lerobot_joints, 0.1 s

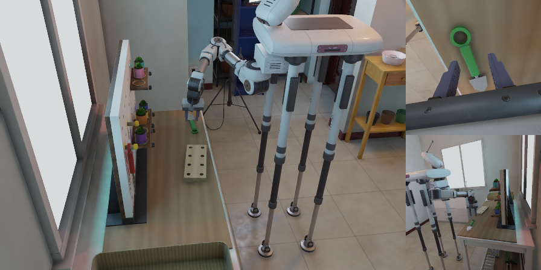R joints 68 104 -93 140 -90 86 -21, 570 -32 91, 7 -17 -98, 100 4 6, 46. Torso joints 620. Base. Camera 669 1679 1116, -8 -83 -55, -100 9 0
{"j1.pos": 68.4, "j2.pos": 103.8, "j3.pos": -93.1, "j4.pos": 139.6, "j5.pos": -90.3, "j6.pos": 85.6, "j7.pos": -21.1, "grip.pos": 42, "t1.pos": 619.7, "forward.pos": 0.0, "left.pos": 0.0, "turn_left.pos": 0.0}

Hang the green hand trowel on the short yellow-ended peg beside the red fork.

{"j1.pos": 69.5, "j2.pos": 104.4, "j3.pos": -96.1, "j4.pos": 139.9, "j5.pos": -91.7, "j6.pos": 86.5, "j7.pos": -25.4, "grip.pos": 42, "t1.pos": 619.7, "forward.pos": 0.0, "left.pos": 0.1, "turn_left.pos": 0.0}
